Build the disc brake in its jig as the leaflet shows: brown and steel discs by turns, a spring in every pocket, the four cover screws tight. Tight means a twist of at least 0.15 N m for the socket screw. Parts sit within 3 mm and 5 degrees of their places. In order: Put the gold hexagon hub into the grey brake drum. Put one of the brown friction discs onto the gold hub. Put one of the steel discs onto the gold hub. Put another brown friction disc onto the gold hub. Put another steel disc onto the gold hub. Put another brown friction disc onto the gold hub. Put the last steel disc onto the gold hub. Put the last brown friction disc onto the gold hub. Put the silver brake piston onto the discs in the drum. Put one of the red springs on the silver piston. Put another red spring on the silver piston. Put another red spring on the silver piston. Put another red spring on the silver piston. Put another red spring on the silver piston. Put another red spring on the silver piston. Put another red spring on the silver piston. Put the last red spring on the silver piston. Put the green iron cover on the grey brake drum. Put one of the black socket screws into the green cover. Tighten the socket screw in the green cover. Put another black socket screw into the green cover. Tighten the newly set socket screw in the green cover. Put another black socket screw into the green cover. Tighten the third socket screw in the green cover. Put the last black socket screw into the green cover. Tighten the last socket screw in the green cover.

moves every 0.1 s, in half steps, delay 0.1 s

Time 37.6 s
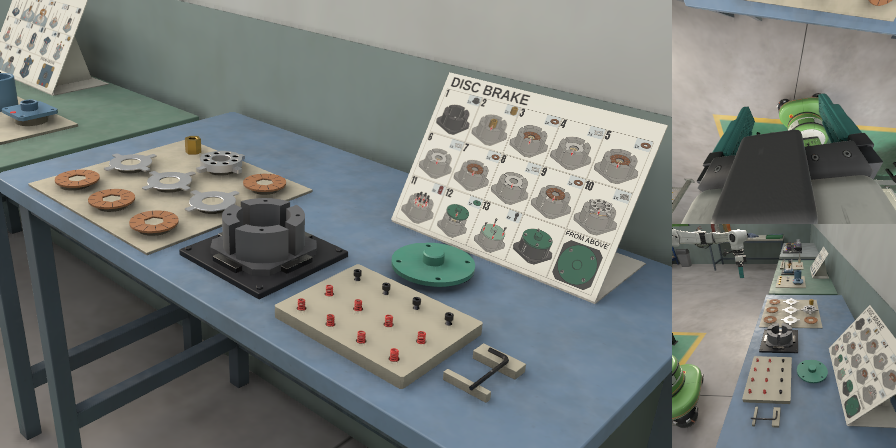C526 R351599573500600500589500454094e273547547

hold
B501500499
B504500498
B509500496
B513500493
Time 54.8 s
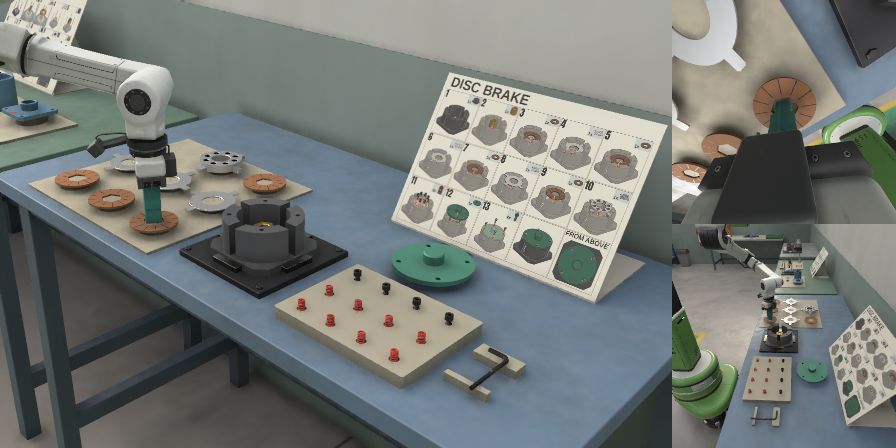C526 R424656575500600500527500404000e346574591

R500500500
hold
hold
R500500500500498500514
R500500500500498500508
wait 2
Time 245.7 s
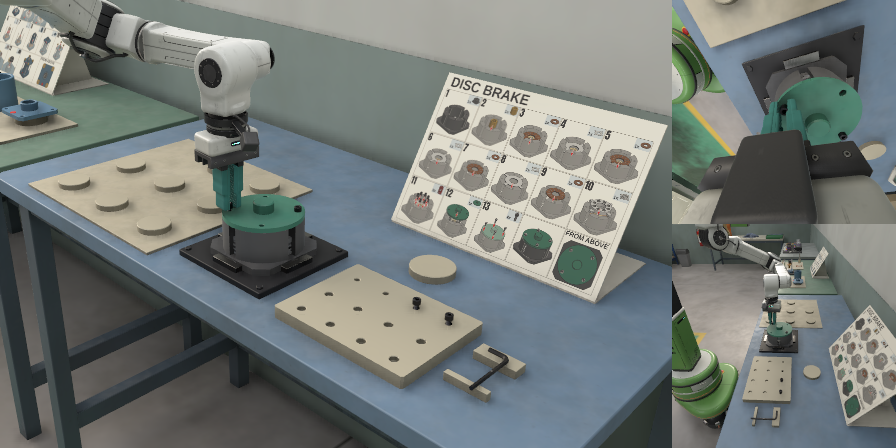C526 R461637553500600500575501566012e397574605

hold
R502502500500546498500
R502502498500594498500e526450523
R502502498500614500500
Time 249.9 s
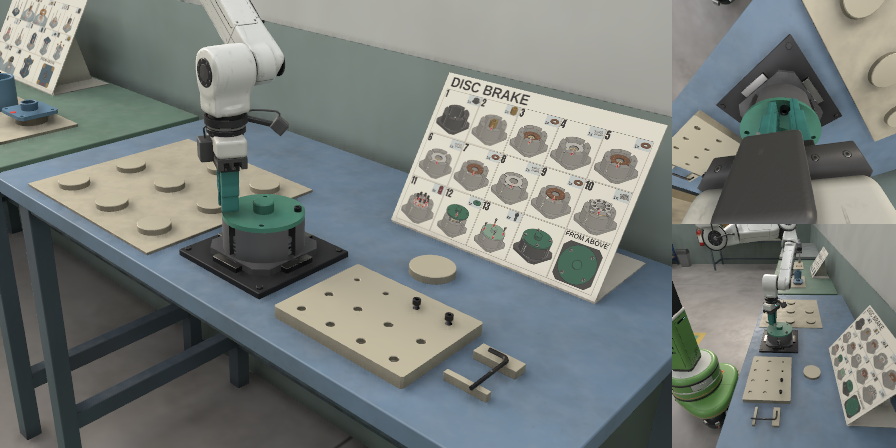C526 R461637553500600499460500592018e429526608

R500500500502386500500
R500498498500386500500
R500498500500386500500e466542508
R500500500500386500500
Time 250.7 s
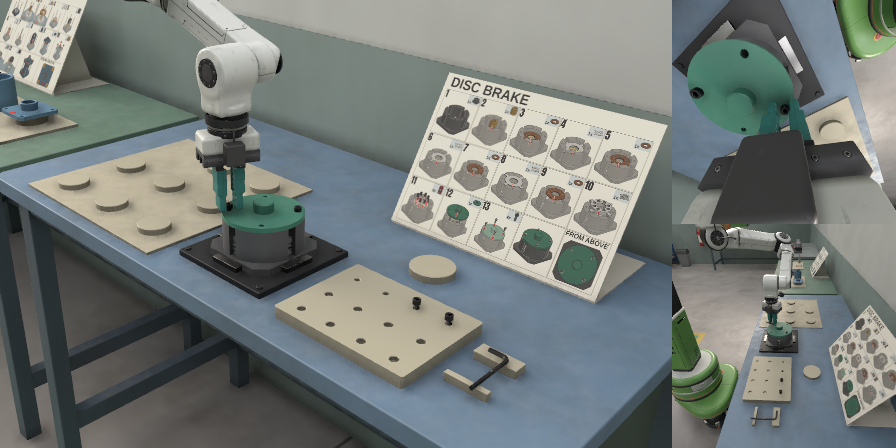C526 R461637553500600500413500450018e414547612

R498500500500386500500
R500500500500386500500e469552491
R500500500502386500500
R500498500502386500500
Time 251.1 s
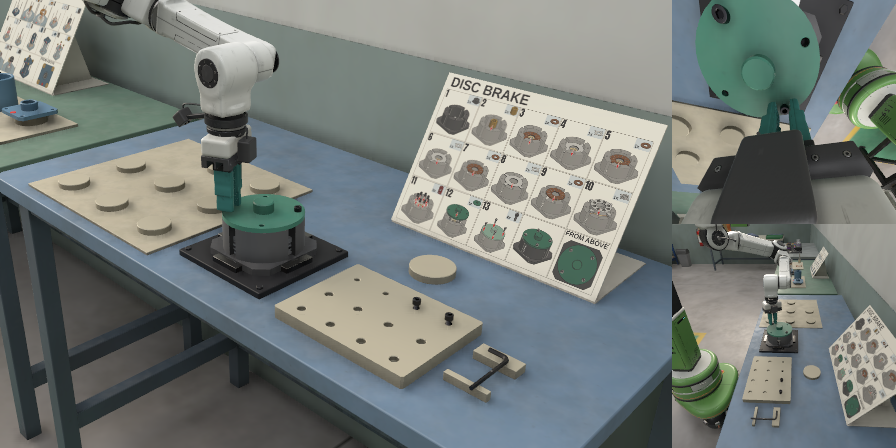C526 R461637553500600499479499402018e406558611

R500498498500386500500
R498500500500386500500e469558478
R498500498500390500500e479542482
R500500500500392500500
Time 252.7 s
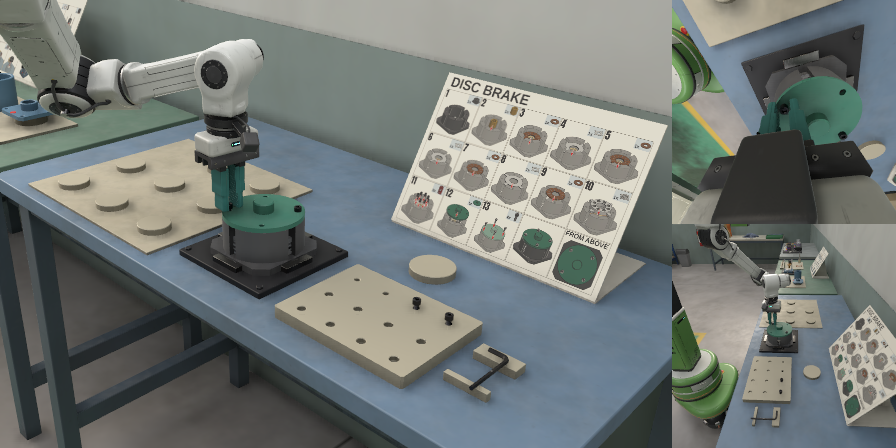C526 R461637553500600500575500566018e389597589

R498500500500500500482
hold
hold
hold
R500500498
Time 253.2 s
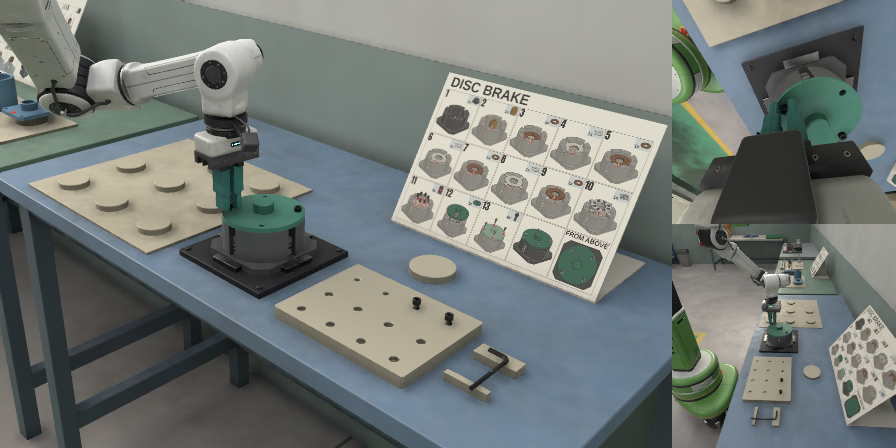C526 R461637553500600500575500566013e389597589

hold
R500500498500506500500
R500500498500544500500
R500500498498586500500e514450547
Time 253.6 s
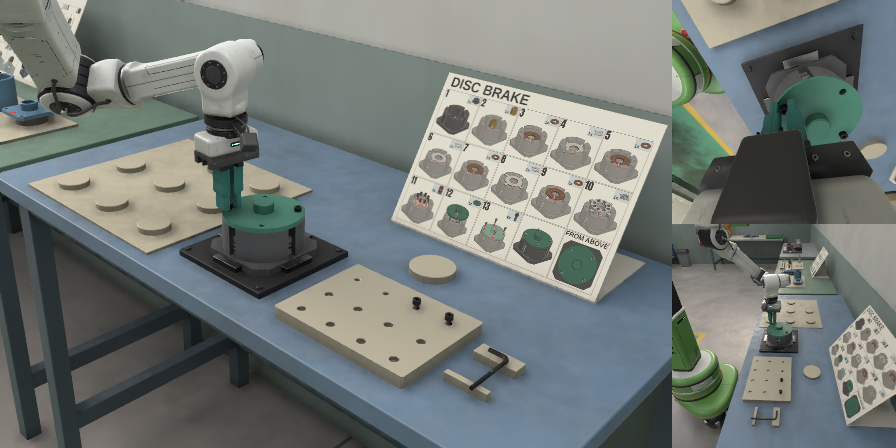C526 R461637553500600500578500562012e389596589

R500500498500608500500
R500500500500614500500
R500500500500614500500e527432545
R500500500500614500500
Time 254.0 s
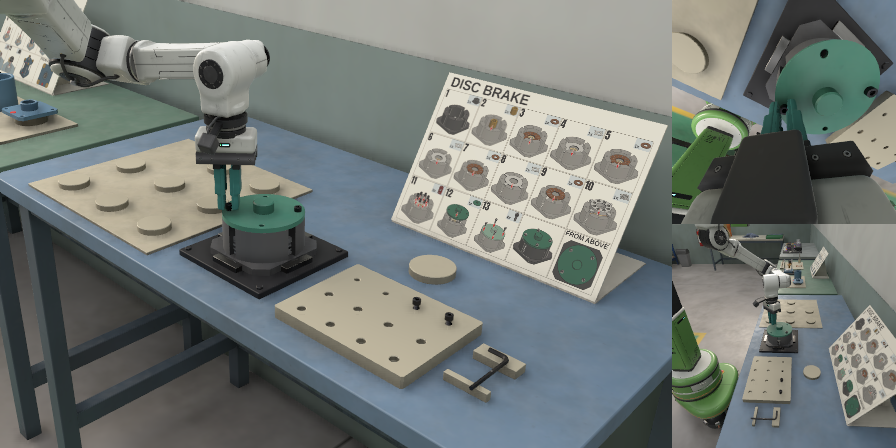C526 R461637553500600500599500488012e393585599

R500500500500614500500
R500500500500614500500e533434530
R500500500500614500500
R500500500500612500500
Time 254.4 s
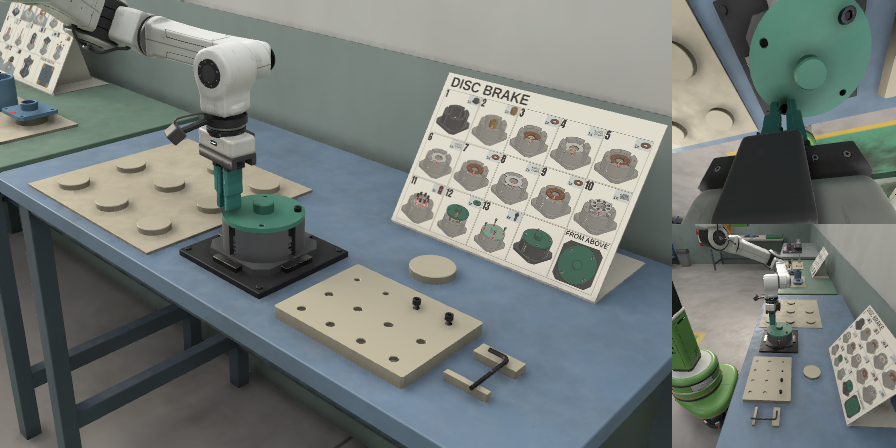C526 R461637553500600500558499418012e399571607

R500500500502612500500
R500500500502614500500e538440515
R500500500500614500500
R500500500500614500500
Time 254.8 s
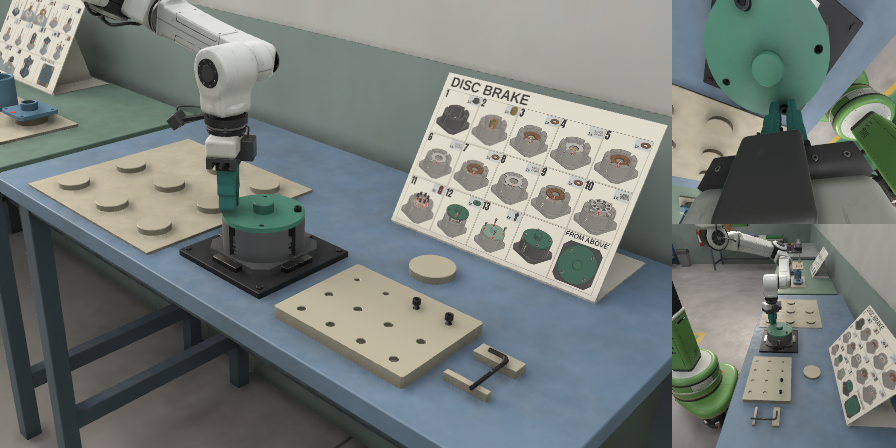C526 R461637553500600500478500402012e406558611

R500500500500614500500e537442507
R500500500500614500500
R500500500500614500500
R500500500500614500500
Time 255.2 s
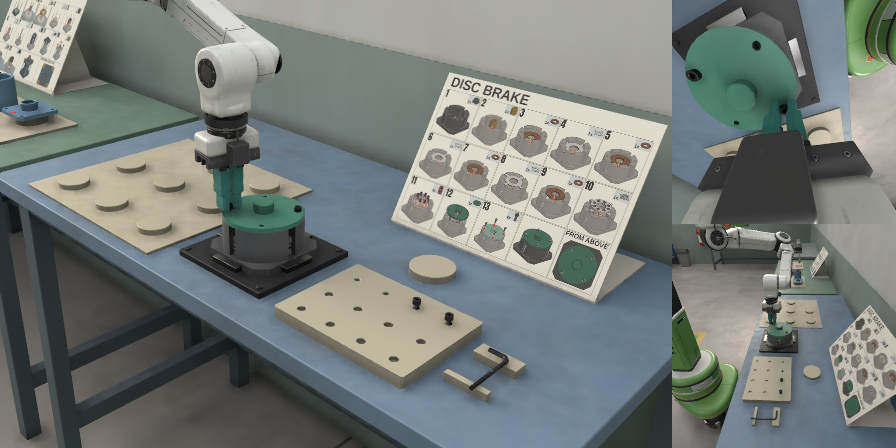C526 R461637553500600500413500451012e413546612

R500500500500614498500e536452494
R500500500500614498500
R500500500500614500500
R500500500500614500500e539458488
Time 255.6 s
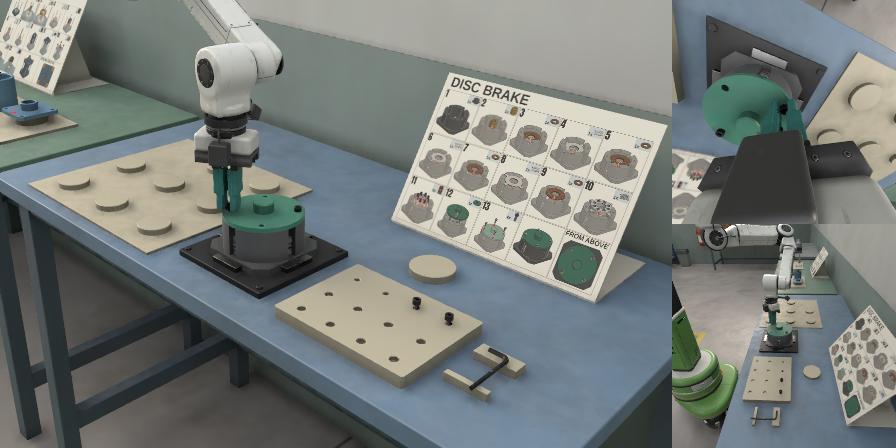C526 R461637552500600500405500532012e421536611

R500500500500614498500
R500500500500614498500
R500500500500614500500e538458482
R500500498500608500500
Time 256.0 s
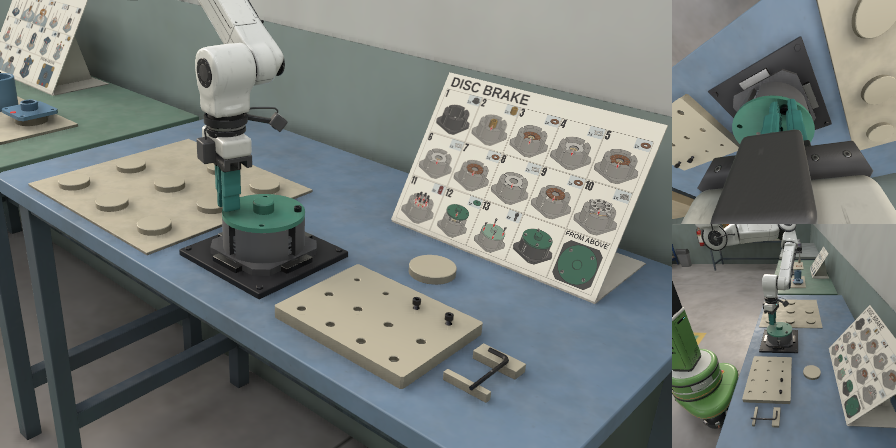C526 R461637553500600500460500592012e428528609

R500500498500572500500
R500500498500530500500
hold
hold
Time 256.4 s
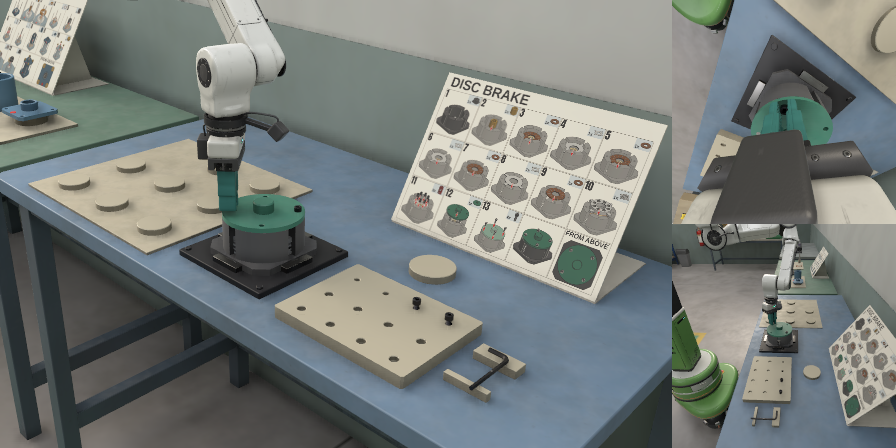C526 R461637553500600500502500600012e433522606

R500500498500498500514
R500500498500498500506
hold
hold
hold
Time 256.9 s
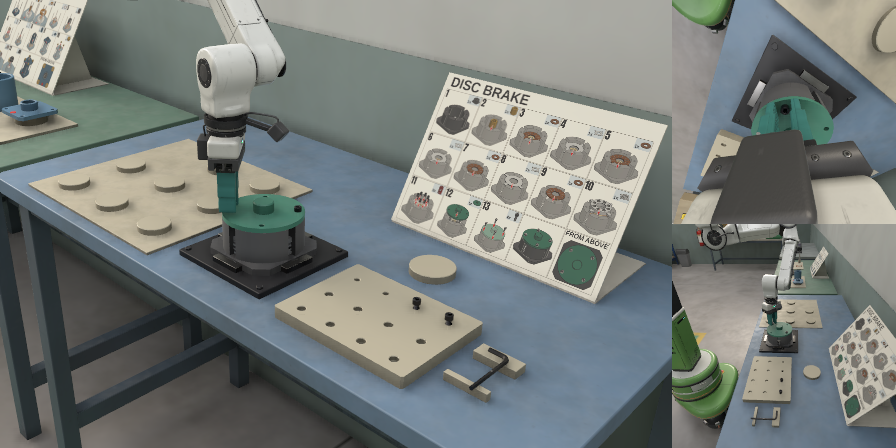C526 R461637552500600500502500600026e433522606

hold
R500498500500494500500
R500498500500458500500e467538516
R500500500500416500500
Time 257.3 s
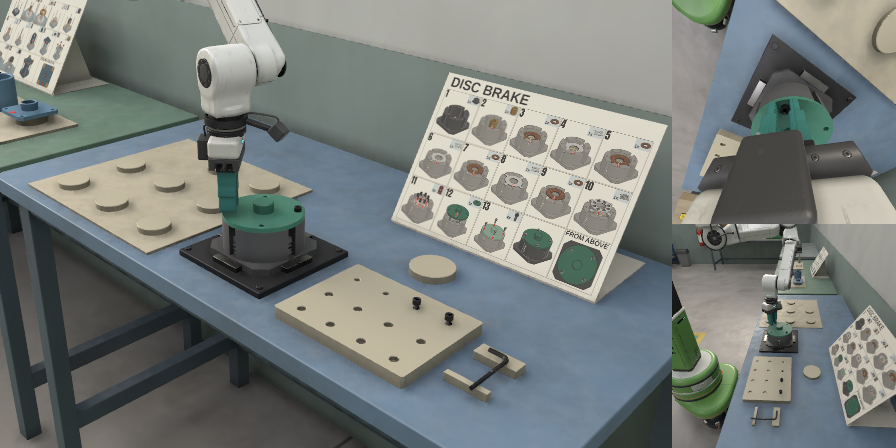C526 R461637552500600500500500600018e433522606

R500500502500392500500
R502498500500386500500
R500500500500386500500
R500502500502386500500
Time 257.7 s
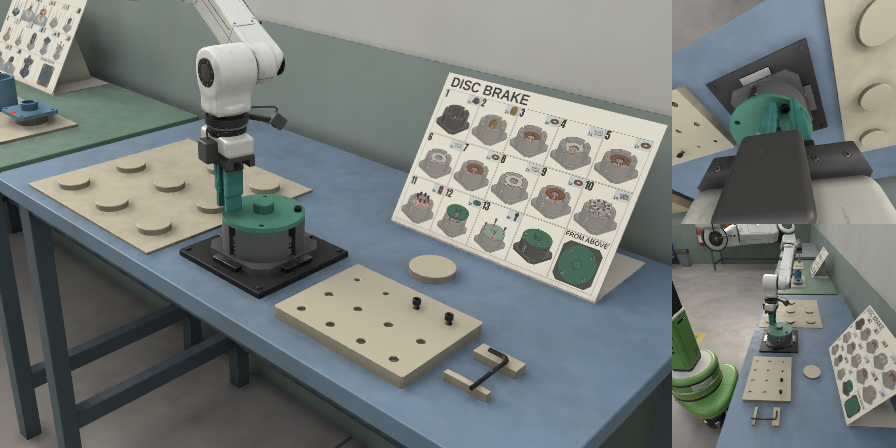C526 R462637552500600499435500576018e423533610

R500500500502386500500
R500500500500386500500e467544504
R498500500500386500500
R500500500500386500500
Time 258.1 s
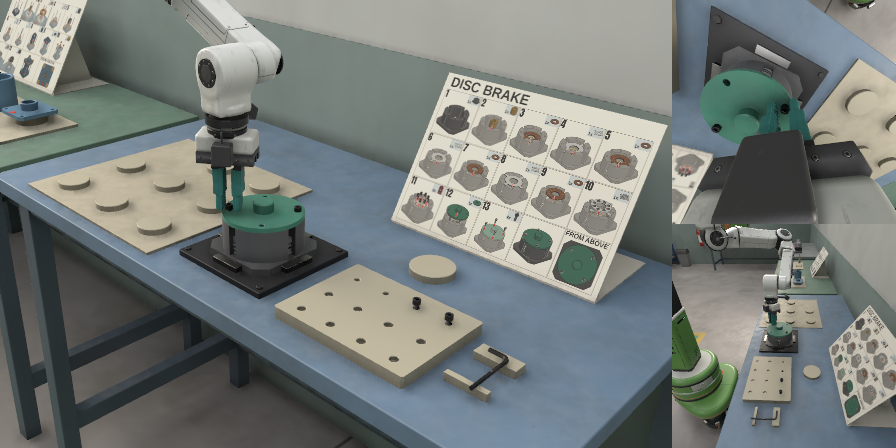C526 R462637553500600500400500503018e416543612

R500500500500386500500
R500500500500386500500e467552494
R500500498502386500500
R498500500502386500500
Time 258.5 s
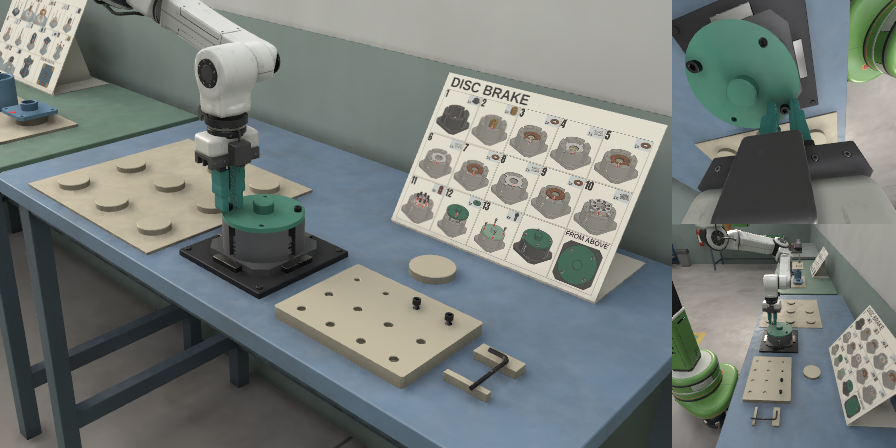C526 R461637553500600499431500427018e408554611

R498500500500386500500e466556486
R500500500500386500500
R500500498500388500500
R500500498500390500500e477546482
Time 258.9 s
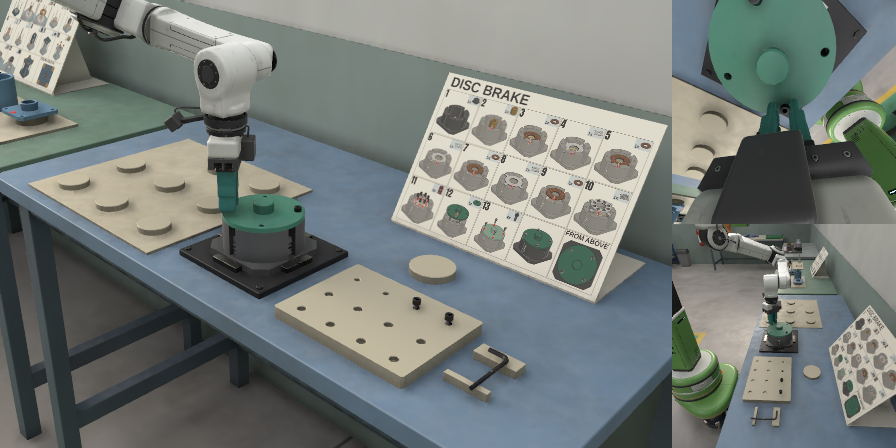C526 R461637553500600500508500400018e401567608

R500500500500390500500
R500500500500388500500e476550474
R500500500500388500500
R498500500500386500500
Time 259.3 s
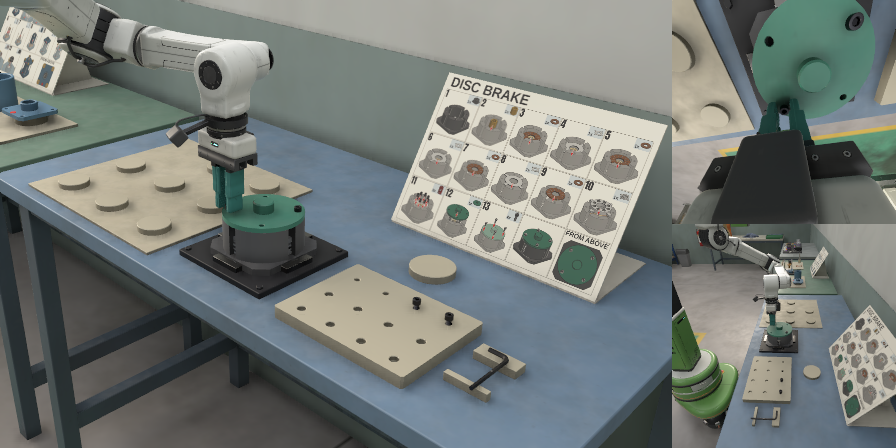C526 R461637553500600500578500438018e396578603

R498500498500386500500e477564455
R500498498502386500500
R500500500502386500500e488552455
R500500500500390500500e488548455
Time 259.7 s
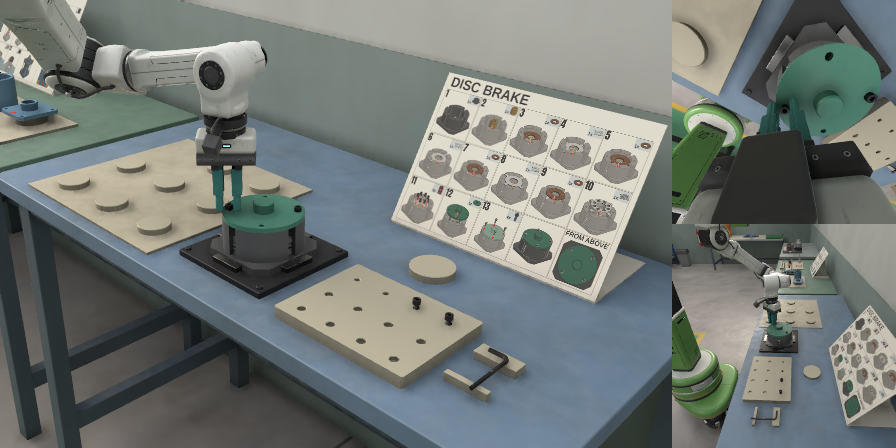C526 R461637553500600500599500516018e390591594

R500500500500424500500
R500500498500468500500
hold
hold
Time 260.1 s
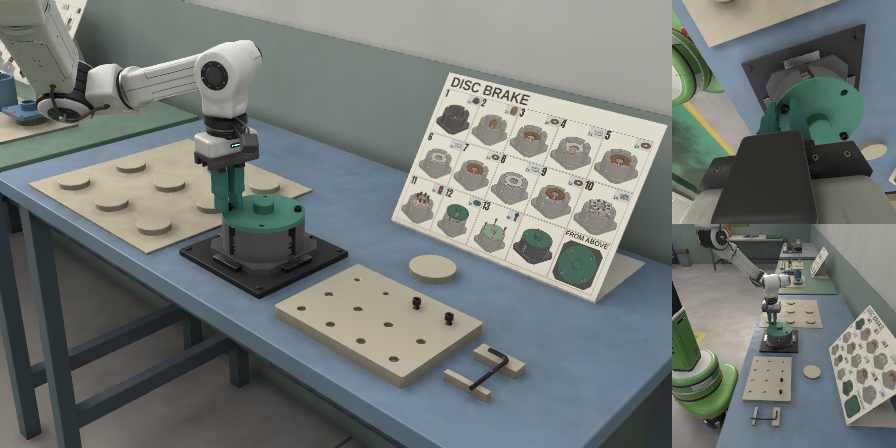C526 R461637552500600500575500566018e388599587

hold
R500498500500500500482
hold
R500500500
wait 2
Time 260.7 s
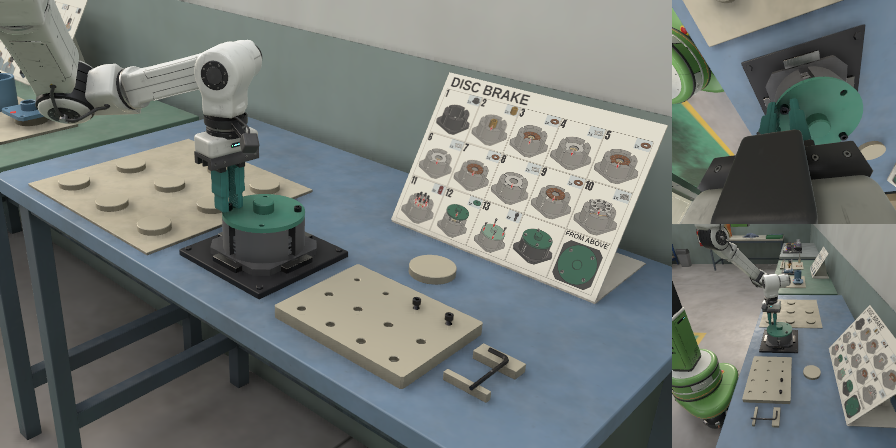C526 R461637553500600500575500566015e388599587

hold
R500500500500504500500
R500500500500538500500
R500500500500582500500e514450547
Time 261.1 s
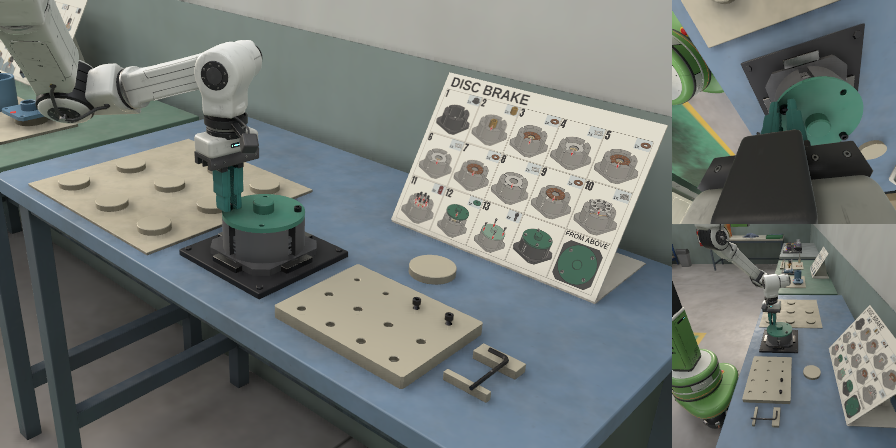C526 R461637553500600500578500563012e388599587

R500500500500608500500
R500500500500614500500
R500500500500614500500e526432549
R500500500500614500500
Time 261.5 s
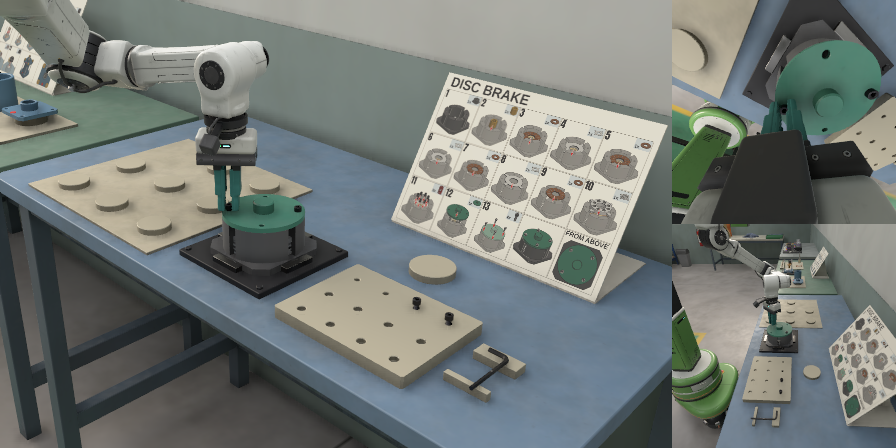C526 R461637553500600500600500490012e392587597

R500500500500614500500
R500500500500614500500e533434534
R500500500500614500500
R500500500500614498500
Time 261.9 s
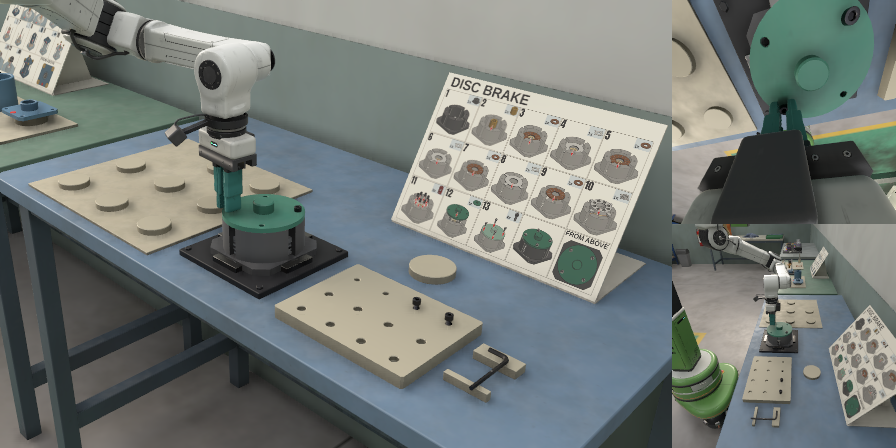C526 R461637553500600499559500419012e398573606

R500500500500614498500e533438520
R500500500500612500500
R500500500502614500500
R500500500500614500500e537442510
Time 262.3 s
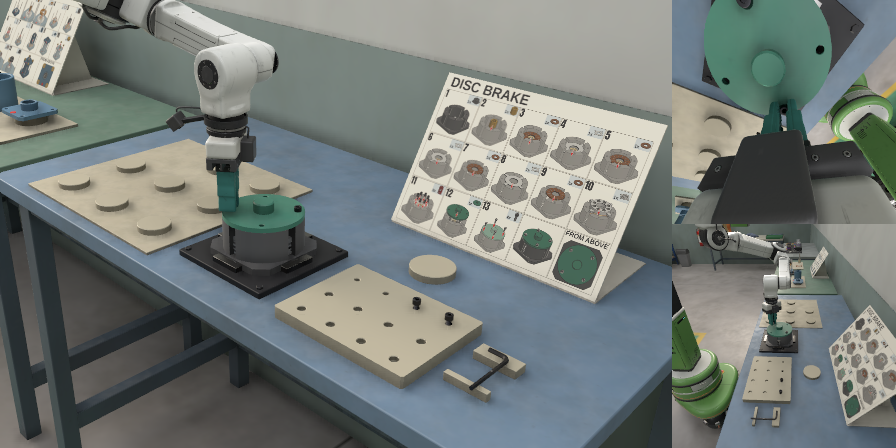C526 R461638553500600499481499402012e405560610

R500500500500614500500
R500500500500614500500
R500500500500614500500e538446501
R500500500500614498500
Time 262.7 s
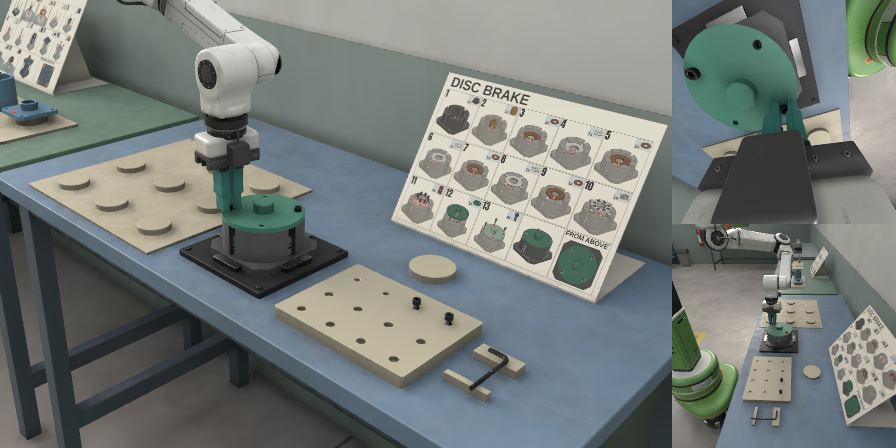C526 R461638553500600499414499449012e412548612

R500500498500614498500
R500500498500614500500
R500500498500614500500e538452492
R500500498500614500500
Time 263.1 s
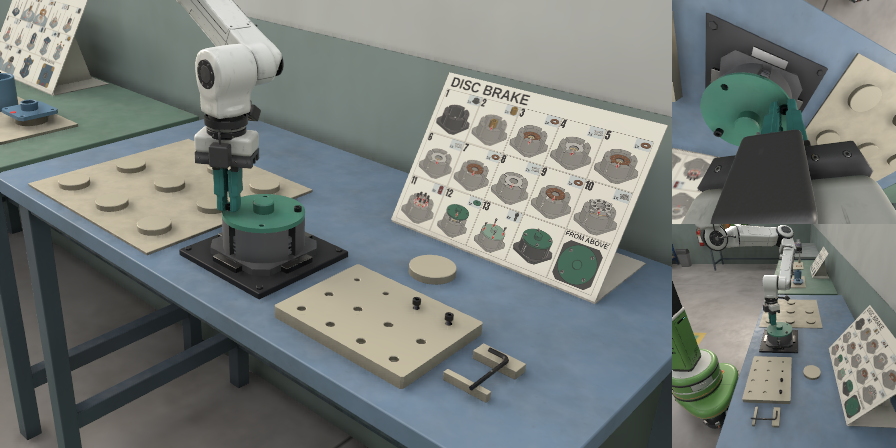C526 R461638553500600500405500530012e420538611

R500500498500614500500
R500500498500614500500e537456486
R500500498500614500500
R500500498500610500500
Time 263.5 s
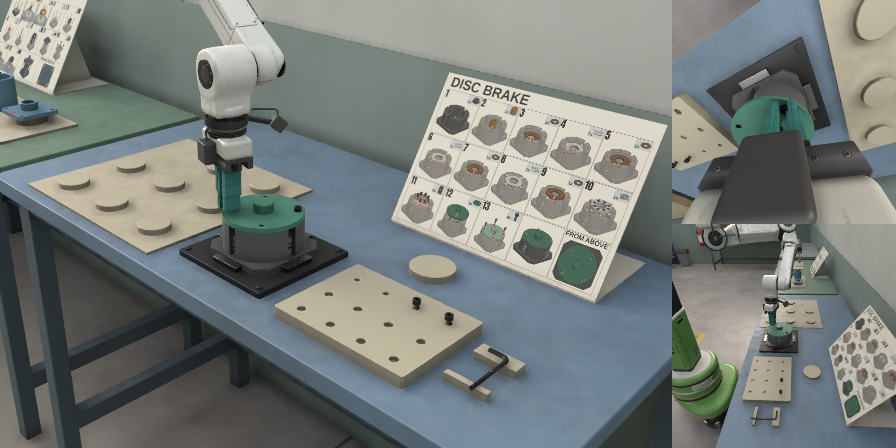C526 R461638553500600500459500591012e428528609

R500500498500576500500
R500500498500532500500
hold
hold
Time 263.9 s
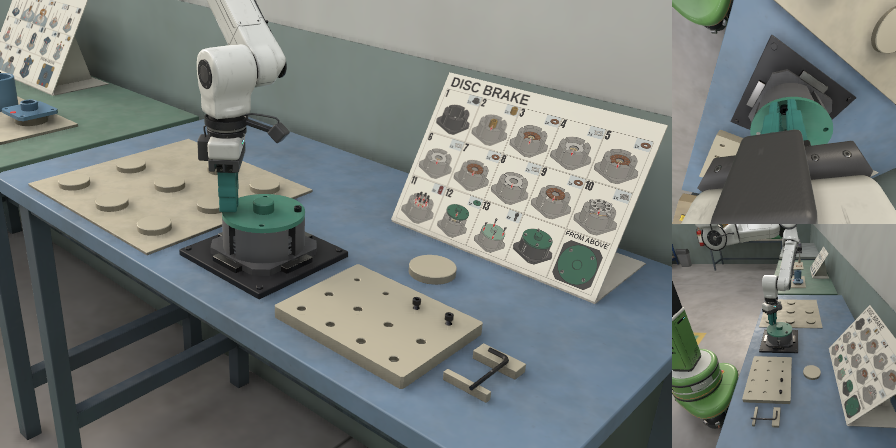C526 R461638553500600500502500600012e433523606

R500498498500500500514
R500498498500500500506
hold
hold
R500500500500480500500e480522511
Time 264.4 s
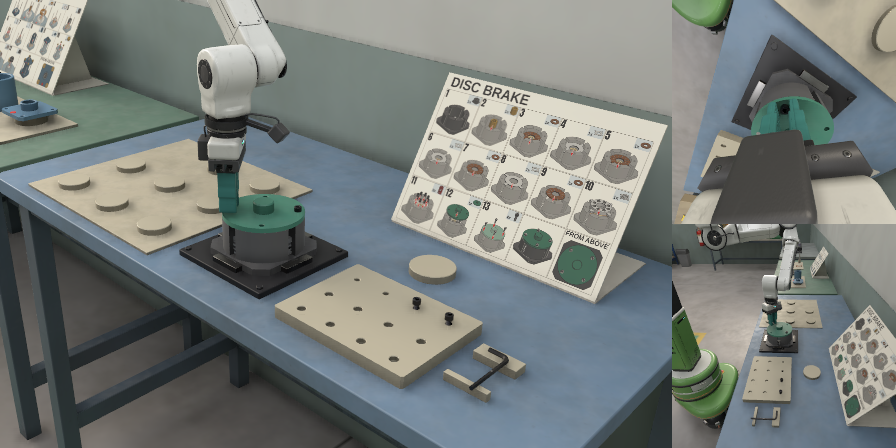C526 R461638552499600500503500600022e433523606

R500500502500438498500e455544523
R500500502500402498500
R500500500500388500500
R500502500500386500500
